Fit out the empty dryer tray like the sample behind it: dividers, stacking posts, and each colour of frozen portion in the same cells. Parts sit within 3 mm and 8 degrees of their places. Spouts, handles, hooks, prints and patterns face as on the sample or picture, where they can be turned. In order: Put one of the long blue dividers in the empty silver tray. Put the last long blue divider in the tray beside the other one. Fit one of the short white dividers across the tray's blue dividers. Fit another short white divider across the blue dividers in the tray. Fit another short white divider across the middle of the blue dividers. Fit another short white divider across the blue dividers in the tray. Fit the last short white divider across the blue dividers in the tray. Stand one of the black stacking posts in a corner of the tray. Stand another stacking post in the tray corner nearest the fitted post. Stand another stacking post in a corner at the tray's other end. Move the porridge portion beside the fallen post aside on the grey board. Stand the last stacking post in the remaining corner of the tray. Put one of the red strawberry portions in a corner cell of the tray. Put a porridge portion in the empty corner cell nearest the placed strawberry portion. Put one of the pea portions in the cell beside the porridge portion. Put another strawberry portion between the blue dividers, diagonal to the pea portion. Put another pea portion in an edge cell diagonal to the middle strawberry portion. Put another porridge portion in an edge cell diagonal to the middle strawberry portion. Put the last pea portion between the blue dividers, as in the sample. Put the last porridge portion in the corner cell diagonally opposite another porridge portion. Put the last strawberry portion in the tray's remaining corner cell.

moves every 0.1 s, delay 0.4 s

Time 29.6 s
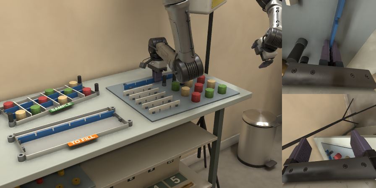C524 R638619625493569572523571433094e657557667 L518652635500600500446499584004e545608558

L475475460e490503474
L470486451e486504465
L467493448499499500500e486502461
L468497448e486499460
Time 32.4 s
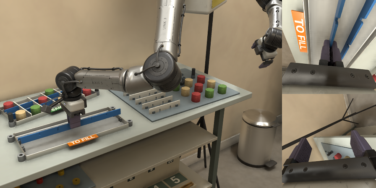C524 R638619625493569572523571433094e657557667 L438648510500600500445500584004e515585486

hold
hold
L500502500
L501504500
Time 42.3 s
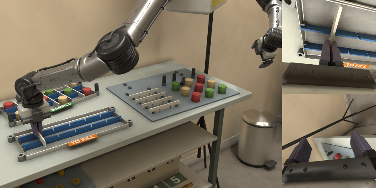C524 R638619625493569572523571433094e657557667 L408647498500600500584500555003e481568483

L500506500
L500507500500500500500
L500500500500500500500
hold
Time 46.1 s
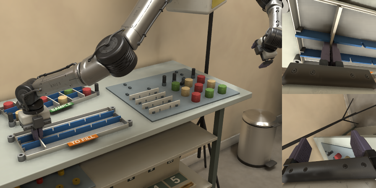C524 R638619625493569572523571433094e657557667 L407653498501600499583500556003e480572487

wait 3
L500500501500500500523
hold
L500500500
hold
hold
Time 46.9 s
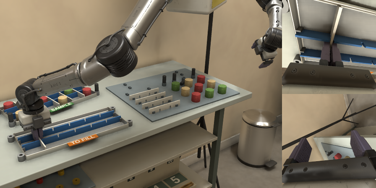C524 R638619625493569572523571433094e657557667 L407653498501600499583500556003e480572487

hold
L500497500
L500490500501501501500
L504482504501499501500
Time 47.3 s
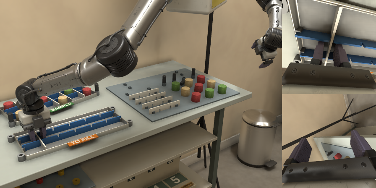C524 R638619625493569572523571433094e657557667 L407653498501600499583500556026e480572487

L513476512501497500500
L524477524500493500500
L535487535500488500500
L542496543500484500500
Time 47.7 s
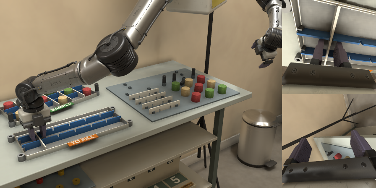C524 R638619626493569572523571434094e657557667 L408650499500600500583500555026e481571485

L546500546501481499500
L545500545501478499500
L545500544500476500500
L544500545500475500500e527526511
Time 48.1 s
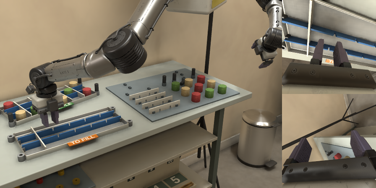C524 R638619625493569572523571433094e657557667 L422642513499600499573501569026e489566477

L544501545501474500500
L544501545501474500500
L545501544500474499500
L544500545500473499500
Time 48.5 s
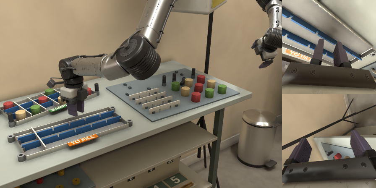C524 R638619625493569572523571433094e657557667 L439642530500600499549501587026e497570477

L544500545500473500500
L544501545500475500500
L545501544500476500500
L544500545500477500500
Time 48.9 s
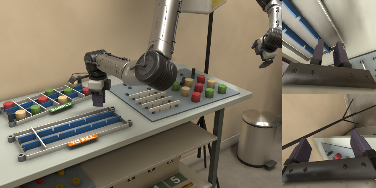C524 R638619625493569572523571433094e657557667 L459642549500600500511500599026e510584485

L544500544500479500500
L542501543500482500500
L540502541501485500500
L534503534501489499500
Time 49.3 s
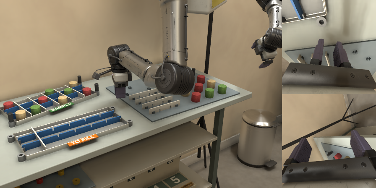C524 R638619625493569572523571434094e657557666 L479642568499600500473500596026e526597501

L524505523500493499500
L513505513
L505502505500499500500
L501500501
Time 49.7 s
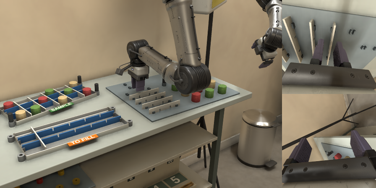C524 R638619626494569572523571434094e657557667 L498643588500600500448500585026e546603522

hold
hold
L499509500500500500488e496501497
L499517500
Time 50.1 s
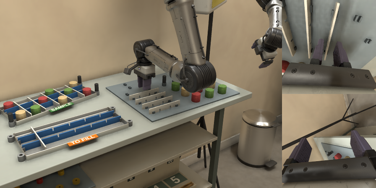C524 R638619625493569572523571433094e657557667 L502644592500600500445500584026e549603525

L499520499
L500519500
L501512500
hold
hold
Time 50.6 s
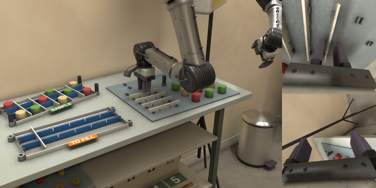C524 R638619625493569572523571433094e657557667 L502648592500600500445500584021e548604524

hold
L500500500500501500486
hold
hold
hold
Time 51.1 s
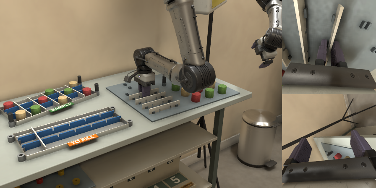C524 R638619625493569572523571433094e657557667 L502653592500600500445500584014e548604524

hold
hold
L499495500
L499487500
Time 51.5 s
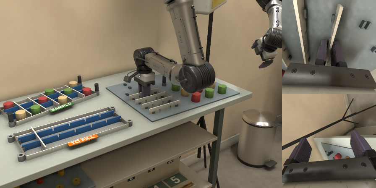C524 R638619625493569572523571433094e657557667 L502653592500600500446500584010e548604524

L496477496500501500500
L490469488500503500500
L478473476500508500500e480498479
L465485463500514500500e467495465
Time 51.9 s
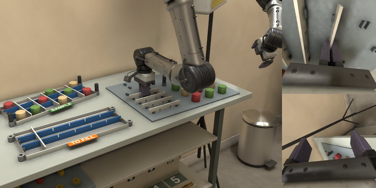C524 R638619625493569572523571433094e657557667 L502652592500600500446500584003e548604524

L458494455500519500500e460490456
L456498453500523500500
L456500453500525500500
L456500453500527500500
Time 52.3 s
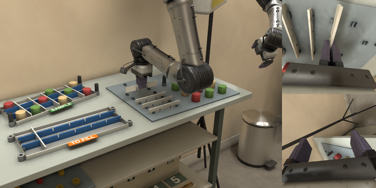C524 R638619626493569572523571434094e657557667 L497641586500600500451500587003e544603520

L457500454500528500500
L458500455500529501500
L459500455500529501500
L458500455500529500500
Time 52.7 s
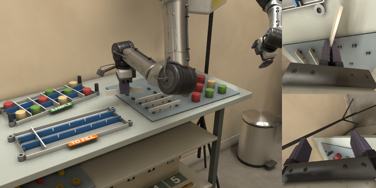C524 R638619625493569572523571433094e657557667 L476639564500600500488500599003e521593495

L457500454499529500500
L457500454499529500500
L457500454500527500500
L457501454500525500500
